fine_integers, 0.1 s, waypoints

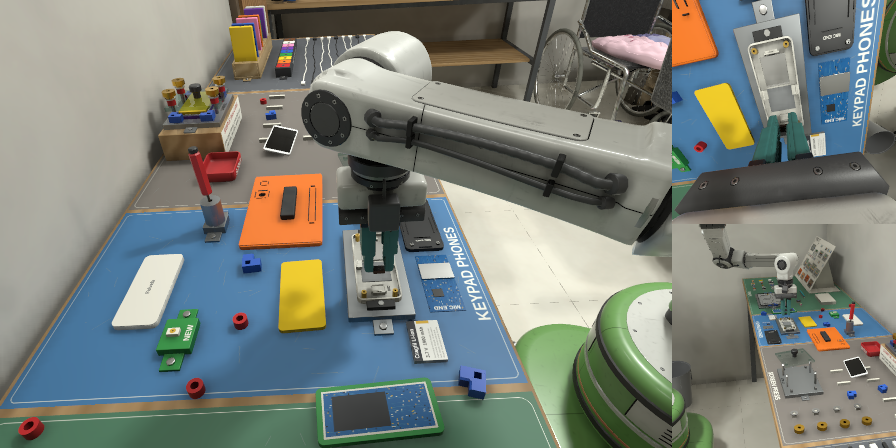R 616 93 859, 0 0 -100, -100 -1 0, 14. Base. Camera 660 476 1208, 1 -79 -61, -100 1 -4
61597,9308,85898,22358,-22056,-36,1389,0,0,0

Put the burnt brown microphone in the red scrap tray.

63270,6009,86511,22273,-22115,63,836,-1,6,3
